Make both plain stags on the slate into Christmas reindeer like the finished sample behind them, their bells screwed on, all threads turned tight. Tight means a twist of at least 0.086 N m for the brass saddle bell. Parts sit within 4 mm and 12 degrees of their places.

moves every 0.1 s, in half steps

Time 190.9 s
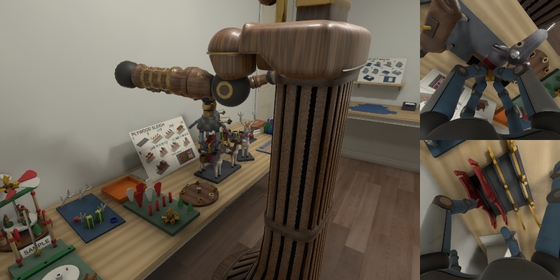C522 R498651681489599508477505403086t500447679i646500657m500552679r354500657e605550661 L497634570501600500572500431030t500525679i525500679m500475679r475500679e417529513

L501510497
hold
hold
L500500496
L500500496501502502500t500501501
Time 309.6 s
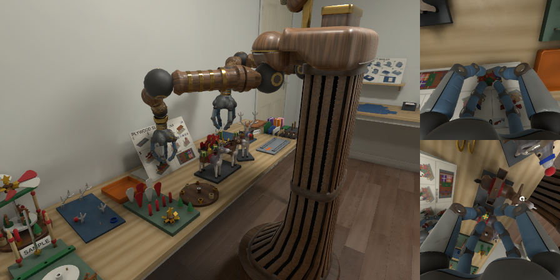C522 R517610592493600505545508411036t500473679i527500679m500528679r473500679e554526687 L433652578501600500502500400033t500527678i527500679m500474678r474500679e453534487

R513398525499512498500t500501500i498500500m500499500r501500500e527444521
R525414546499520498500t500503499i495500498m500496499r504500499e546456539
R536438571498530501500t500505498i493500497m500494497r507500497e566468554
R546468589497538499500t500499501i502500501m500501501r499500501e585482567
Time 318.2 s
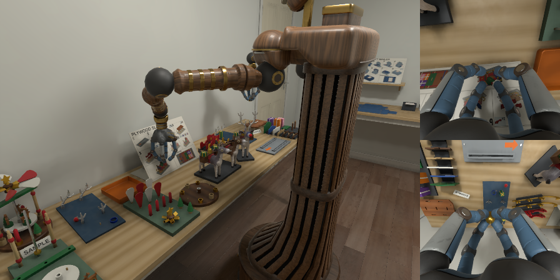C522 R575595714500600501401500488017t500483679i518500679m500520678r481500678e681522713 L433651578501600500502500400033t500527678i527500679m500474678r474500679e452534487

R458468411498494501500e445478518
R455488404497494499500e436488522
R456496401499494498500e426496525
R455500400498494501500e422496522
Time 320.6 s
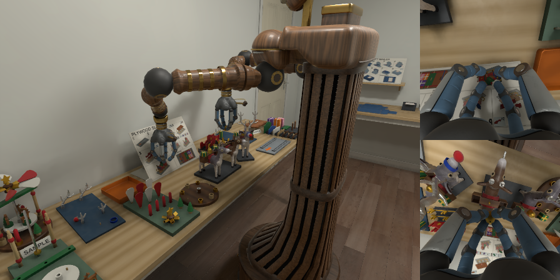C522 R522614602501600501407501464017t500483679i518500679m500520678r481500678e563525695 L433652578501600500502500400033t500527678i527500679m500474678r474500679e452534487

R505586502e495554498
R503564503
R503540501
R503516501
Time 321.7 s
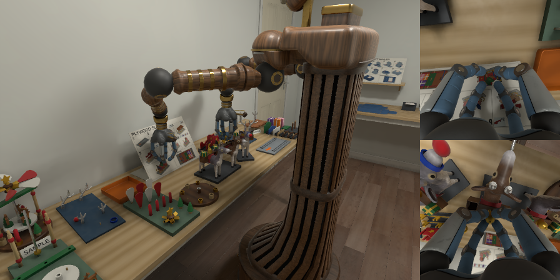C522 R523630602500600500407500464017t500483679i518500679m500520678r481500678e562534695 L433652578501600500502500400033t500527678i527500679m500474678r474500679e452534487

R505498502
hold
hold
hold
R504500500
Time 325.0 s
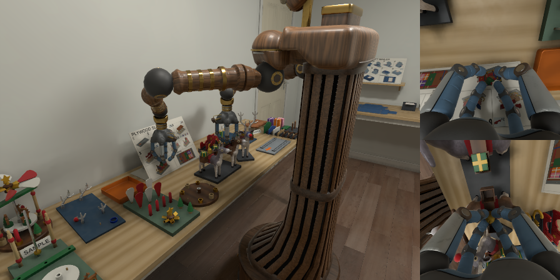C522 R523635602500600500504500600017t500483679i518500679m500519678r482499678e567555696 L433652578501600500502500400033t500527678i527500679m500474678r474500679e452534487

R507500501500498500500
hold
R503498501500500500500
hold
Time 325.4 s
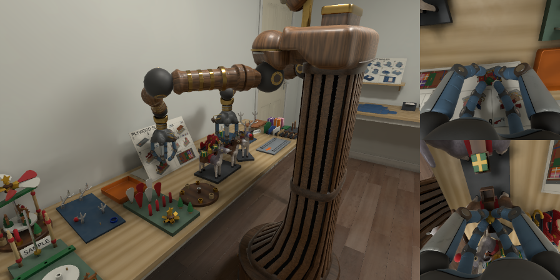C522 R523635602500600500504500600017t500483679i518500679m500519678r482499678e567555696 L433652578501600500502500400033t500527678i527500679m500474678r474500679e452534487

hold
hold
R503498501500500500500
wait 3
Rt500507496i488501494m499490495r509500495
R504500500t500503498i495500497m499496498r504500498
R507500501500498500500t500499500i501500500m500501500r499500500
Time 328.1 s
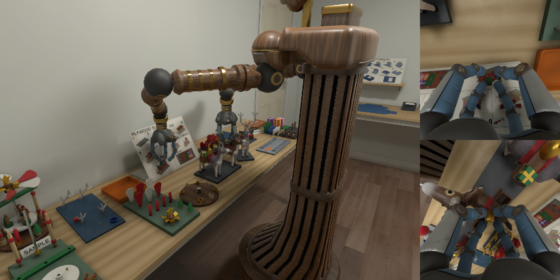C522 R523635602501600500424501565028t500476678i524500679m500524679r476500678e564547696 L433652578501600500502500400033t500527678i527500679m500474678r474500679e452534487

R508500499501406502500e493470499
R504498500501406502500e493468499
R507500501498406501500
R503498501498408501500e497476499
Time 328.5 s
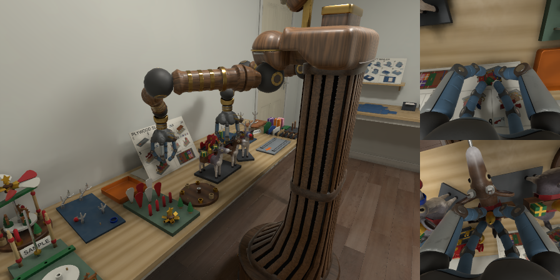C522 R524635602500600500400500500028t500476679i524500679m500524679r476500678e563541695 L433652578501600500502500400033t500527678i527500679m500474678r474500679e452534487

R503498501500408500500
R502498499501406502500e490472492
R502500499500406500500
R502498499500408500500e494480496
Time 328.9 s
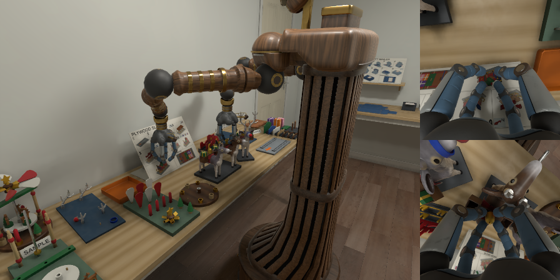C522 R524635602500600500420500441029t500476679i524500679m500524679r476500678e561535694 L433652578501600500502500400033t500527678i527500679m500474678r474500679e453535486

R503496501500416500500
R504500500500450500500
hold
hold
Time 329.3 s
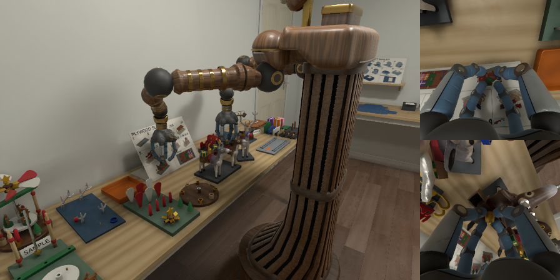C522 R523635602501600500449500414029t500476679i523500678m500524679r476500678e561533694 L433652578501600500502500400033t500527678i527500679m500474678r474500679e452534487

R504498500501500502500i502500501
hold
Rt500504500i498500501m500496500r502500501
Rt500505500i495500500m500494499r504500500
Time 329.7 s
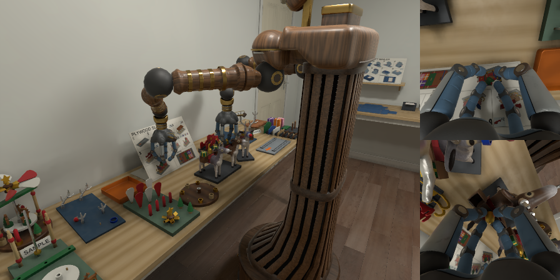C522 R523635602501600500449500414027t500477679i523500679m500523679r476500679e561533694 L433652578501600500502500400033t500527678i527500679m500474678r474500679e452534487

Rt500505500m500494499r505500500
Rt500505500i494500500m500494500r506500500
Rt500501500i495500500m500499500r501500500
Rt500502499i499500499m500497499r502500499
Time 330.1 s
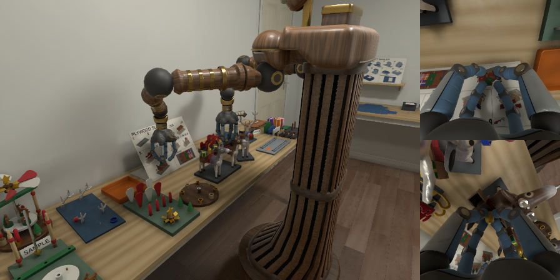C522 R524635602500600500449500414020t500481680i518500680m500520680r479500680e561533694 L433652578501600500502500400033t500527678i527500679m500474678r474500679e452534487

Rt500505497i495500496m500493496r506500496
Rt500508495i491500494m500488493r511500494
Rt500507496m500489494r510500495
Ri492500496
Rt500506497
hold
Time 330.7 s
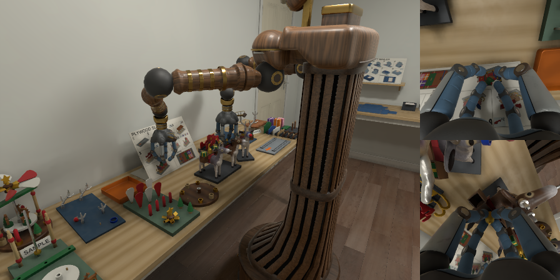C522 R524635602500600500449500414018t500482679i518500678m500519679r480500679e561533694 L433652578501600500502500400033t500527678i527500679m500474678r474500679e452534487

R503498501500510500500
R503498501500544500500e504508505
R503498501500578500500
R503498501500592500500e508524507
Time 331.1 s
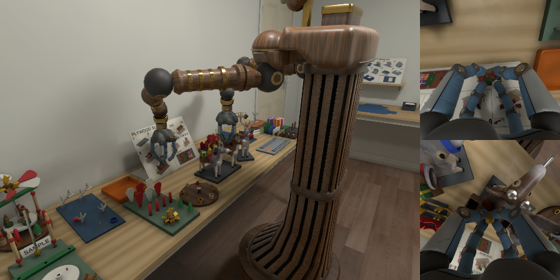C522 R523635602500600500419500442018t500482679i518500678m501519679r480501679e561535694 L433652578501600500502500400033t500527678i527500679m500474678r474500679e452534487

R503498501500592500500t500508497i489500495m499487494r511499495
R504498500501592502500t500509496i488500494m498486493e507524506
R504498500501594502500e506524504
R503498501500594500500r511499494e506524504
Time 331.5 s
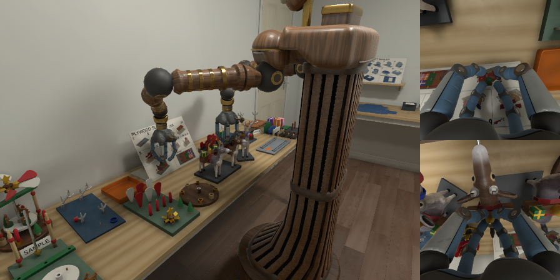C522 R523635602500600500400500509018t500482679i518500679m500519680r480501679e563540695 L433652578501600500502500400033t500527678i527500679m500474678r474500679e452534487

R503498503500592500500
R505498502500592500500e508528503
R505498502500594500500
R505498502500594500500e508526503
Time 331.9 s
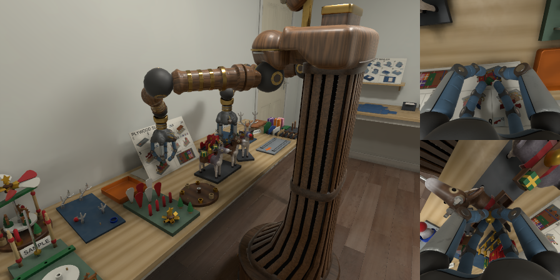C522 R523635602500600500431500572018t500482679i518500679m501519680r481500678e564547696 L433652578501600500502500400033t500527678i527500679m500474678r474500679e452534487

R505498502500592500500
R505498502500594500500
R505498502500596500500e508532499
R507498501502574499500
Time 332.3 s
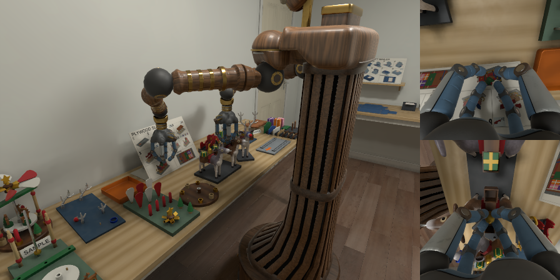C522 R523635602500600499487501599017t500482679i518500679m501519679r481500678e567554696 L433652578501600500502500400033t500527678i527500679m500474678r474500679e452534487

R506498499502536499500
hold
Ri487501493r510500495
hold
R504498500500500500500
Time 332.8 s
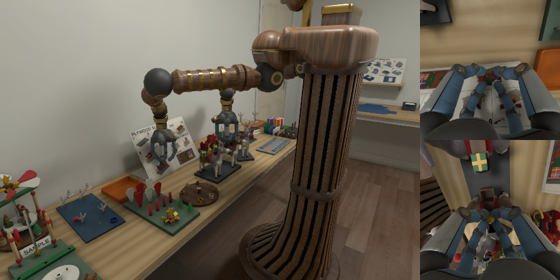C522 R523635602500600500504500600017t500482679i518500679m501519679r481500678e567555696 L433652578501600500502500400033t500527678i527500679m500474678r474500679e452534487

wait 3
Rt500505497i492501496m499492496r506500497
Rt500501499i499500499m500499499r501500499
R507498501500496500500t500499500i501500500m500501500r499500500
Rt500499500i501500500m500501500r499500500
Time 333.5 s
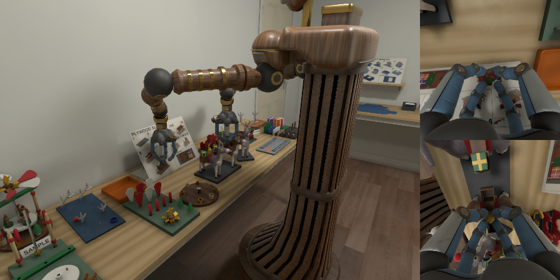C522 R523635602500600500504500600020t500480680i520500680m501520680r480500678e567555696 L433652578501600500502500400033t500527678i527500679m500474678r474500679e452534487

R506500499t500498500i501500500m500502500r498500500
Rt500498500i502500499m500503500r497500500
Rt500495499i504500499m500504499r495500500
Rt500497500i504500499r497500501
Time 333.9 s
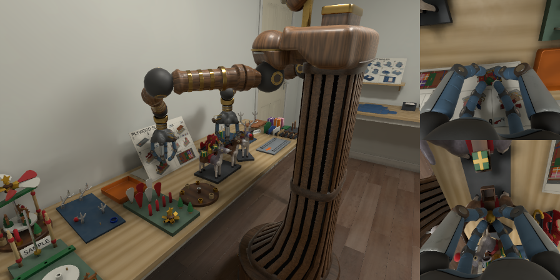C522 R524635602500600500503500600027t500477679i523500679m501523679r477500678e567555696 L433652578501600500502500400033t500527678i527500679m500474678r474500679e452534487

Rt500498500
Ri501500500
Rm499500500
Ri499500500
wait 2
R503498501500484500500
R503498501500446500500
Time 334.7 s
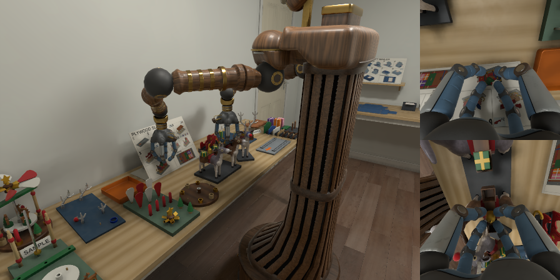C522 R524635602500600500498500600029t500475679i524500679m500524679r476500679e567555696 L433652578501600500502500400033t500527678i527500679m500474678r474500679e452534487

R503500501500416500500e490470498
R504500498500406500500
R502498499500406500500e491466500
R503498501498408501500
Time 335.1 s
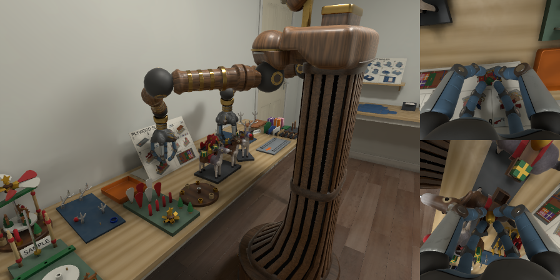C522 R523635602500600500443500582029t500476679i524500679m500524679r476500679e564548696 L433652578501600500502500400033t500527678i527500679m500474678r474500679e452534487

R506498499498406501500e496470502
R506500499501406502500
R506500499500406500500e491472495
R503498501500406500500
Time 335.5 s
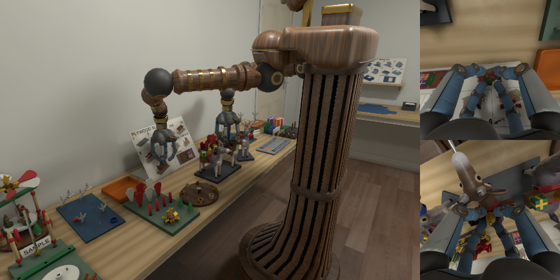C522 R524635602500600500401500515029t500476679i524500679m500524679r476500679e563542695 L433652578501600500502500400033t500527678i527500679m500474678r474500679e452534487

R501498502501408502500e494476496
R502500499500408500500
R503498501500406500500e493474494
R503498501500406500500
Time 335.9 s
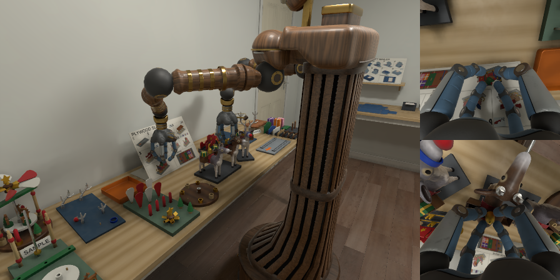C522 R523635602500600500411500455029t500476679i524500679m500524679r476500679e562536694 L433652578501600500502500400033t500527678i527500679m500474678r474500679e452534487

R504498500500408500500e494478496
R504498500500436500500
R504498498500474500500
R504500500i502499501
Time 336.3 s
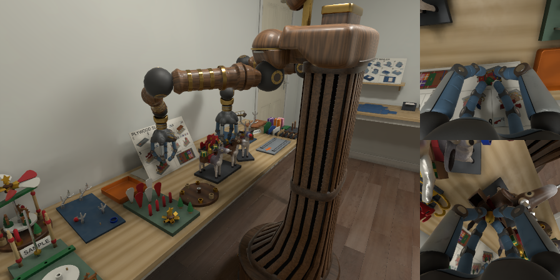C522 R523635602501600500449500414029t500476679i523501678m500524679r476500679e561532694 L433652578501600500502500400033t500527678i527500679m500474678r474500679e452534487

hold
Rt500502499i501499501r502500499
Rt500506499i496500500m500496500r506500499
Ri495500500
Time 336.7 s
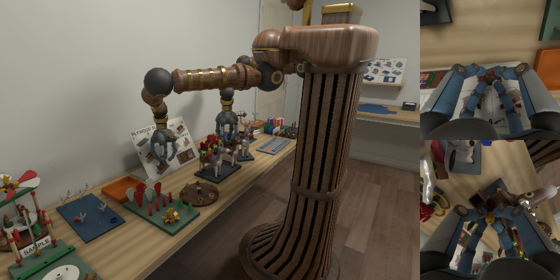C522 R524635602501600500449500414026t500478679i523500679m500524679r477500679e561533694 L433652578501600500502500400033t500527678i527500679m500474678r474500679e452534487

Rt500505500i495500500m500495500r505500500
Rt500504500i495500500m500495500r499500500
Rt500499500i495500500m501500500
Rt500502499i496500498m500496498r505500498
Rt500505497i493500495m500492495r511500495
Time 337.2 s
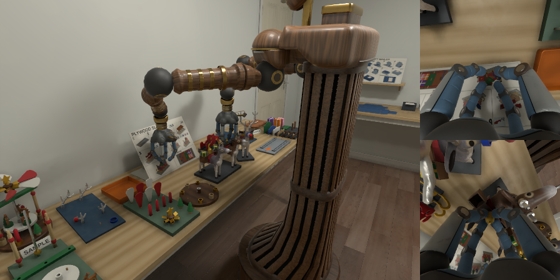C522 R524635602500600500449500414020t500481679i518500679m500521679r479500679e561533694 L433652578501600500502500400033t500527678i527500679m500474678r474500679e452534487

Rt500507496i492500494m500490494r512500495
Rt500505497i492500495m500491495r509500496
Rm500492496
hold
hold
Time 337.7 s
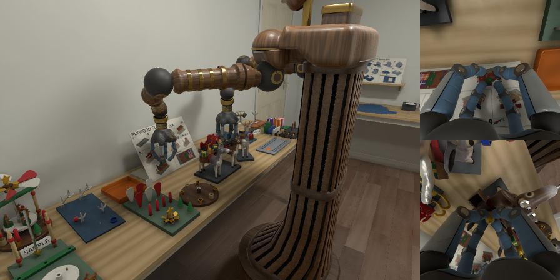C522 R524635602500600500449500414018t500482678i518500678m500520678r480500679e561533694 L433652578501600500502500400033t500527678i527500679m500474678r474500679e452534487

R502498499500528500500
R502498499500568500500e505516506
R504498500500588500500
R504498500501592502500t500506497i490501495m499491495r510499495e508524507
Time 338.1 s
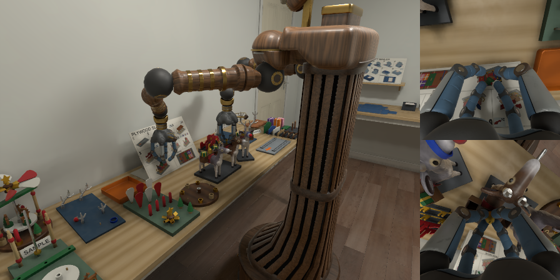C522 R524635602500600500413500450018t500482678i518499678m501520678r481501679e561536694 L433652578501600500502500400033t500527678i527500679m500474678r474500679e452534487

R503498501501594502500t500507496i489501494m499488494r512499494e507524506
R503498501500594500500e506524504
R503498501500592500500i488501494
R504498500500592500500e510528507
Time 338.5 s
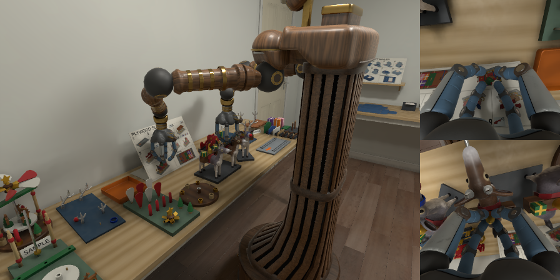C522 R523635602500600500402500519017t500483678i518499678m501519678r481501679e563541695 L433652578501600500502500400033t500527678i527500679m500474678r474500679e452534487

R504498500500594500500i488502494m498489495r511498495e510526507
R504498500500594500500
R505498502500594500500e507528501
R505498502501592502500
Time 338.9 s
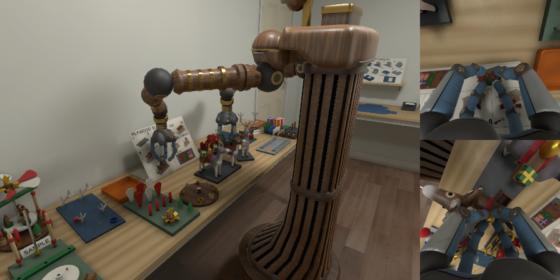C522 R523635602500600500439500579017t500483678i518499679m501519679r482500679e565548696 L433652578501600500502500400033t500527678i527500679m500474678r474500679e452534487

R505498502501592502500e510532502
R505498502500596500500e509532500
R505498502500588500500
R504498500500552500500t501507497i487503493m497490494r510498494
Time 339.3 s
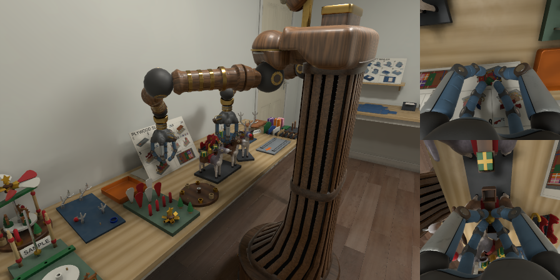C522 R523635602500600500501500600017t500482678i518499679m501519678r482500679e567555696 L433652578501600500502500400033t500527678i527500679m500474678r474500679e452534487

hold
hold
R503498501500500500500
hold
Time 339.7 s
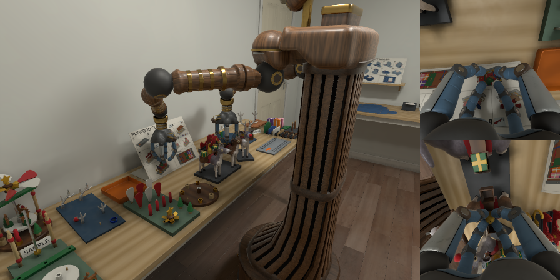C522 R523635602500600500504500600017t500482678i518499679m500519678r481500679e567556696 L433652578501600500502500400033t500527678i527500679m500474678r474500679e452534487

R504498500
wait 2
Rt501504498i493501497m499495498r506499497
R507498501t500501500i499500500m500499500r501500500
Rt500499500i501500500m500501500r499500500
Rt500498500i501500500m500501500r498500500
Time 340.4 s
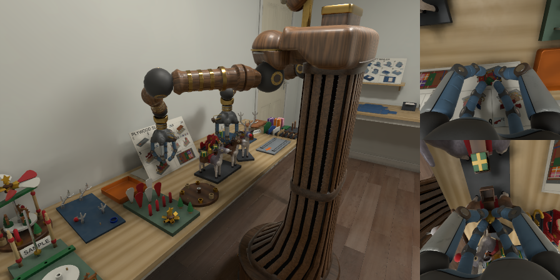C522 R523635602500600500504500600020t500481679i520499680m500520679r480500679e567556696 L433652578501600500502500400033t500527678i527500679m500474678r474500679e452534487

Rt500498499i502500499m500502499r497500499
R504500500500498500500t500498500m500503500r497500500
Rt500497500i502501499r497500500
Rt500498500i502501499m500501500
hold
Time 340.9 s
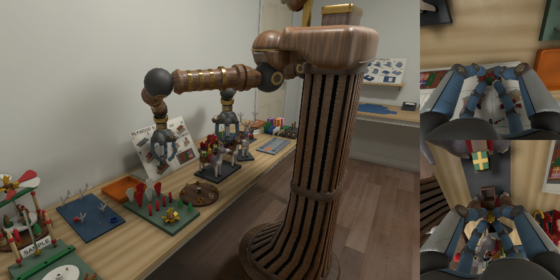C522 R524635602500600500503500600026t500477679i523500678m500523678r477500678e567556696 L433652578501600500502500400033t500527678i527500679m500474678r474500679e452534487

Rt500499500
Rm500501500
Rr499500500
Rt500499500i501500501m500502501
hold
R503500501500480500500
R503500501500442500500e493478499
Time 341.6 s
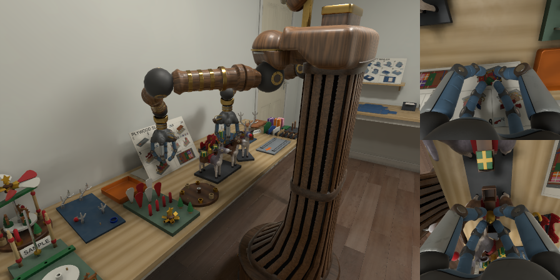C522 R524635602500600500491500600029t500476679i525500679m500524679r476500679e567556696 L433652578501600500502500400033t500527678i527500679m500474678r474500679e452534487

R502498499500414500500
R504498498500406500500e491468500
R504498500500406500500
R503498501500406500500e494472501
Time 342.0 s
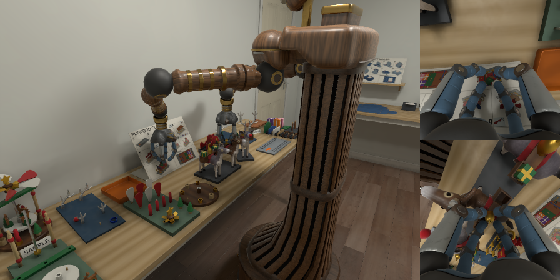C522 R523635602500600500435500576027t500477678i525500679m500524679r476500679e565548696 L433652578501600500502500400033t500527678i527500679m500474678r474500679e452534487

R506500499500406500500e494472501
R504498500501406502500e493470499
R506500499500406500500t500498501
R504498500498406501500e494472496
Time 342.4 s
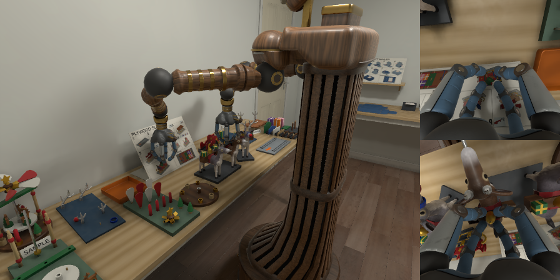C522 R524635602500600500401500514029t500476679i525500679m500524679r476500679e563542695 L433652578501600500502500400033t500527678i527500679m500474678r474500679e452534487

R502498499498408501500
R502498499500408500500e495476498
R503498501500406500500
R503500501500406500500e494476496
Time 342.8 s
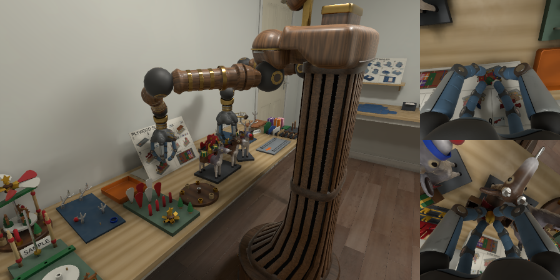C522 R523635602500600500422500438029t500475679i524500679m500524679r476500679e562536695 L433652578501600500502500400033t500527678i527500679m500474678r474500679e452534487

R504500500500410500500
R504498500501440502500
R504498498501478502500
R504500500500496500500
